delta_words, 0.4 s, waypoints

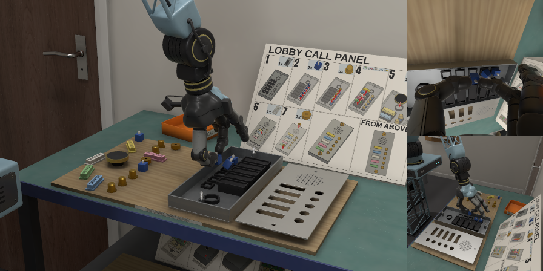R 34 493 1182, 22 96 18, 43 -26 86, 11, tips 0 -19 158, 30 99 174, 0 16 160, -30 95 176. Camera 557, 0 35 94, 100 -1 0

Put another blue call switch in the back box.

R right 10 down 14 tipaway 1 ccw 2 tipright 1 close 11t500505497i500495501m500492495r500501500
